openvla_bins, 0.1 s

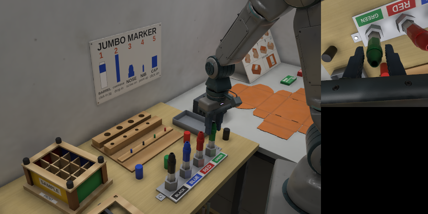R 176 73 983, 0 87 49, -83 28 -49, 33. Camera 652, 0 -87 -49

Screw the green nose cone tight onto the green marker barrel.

128 128 128 128 94 109 77
